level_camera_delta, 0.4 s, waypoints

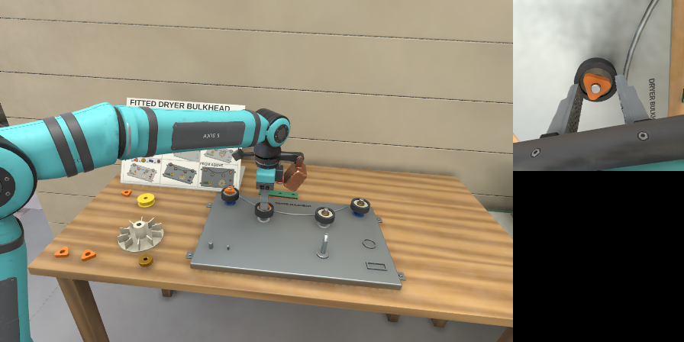R 42 511 712, 0 100 0, 9 0 100, 41. Camera 595, 2 50 86, 100 -4 0

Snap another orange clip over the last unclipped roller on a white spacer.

R476494530500514500502
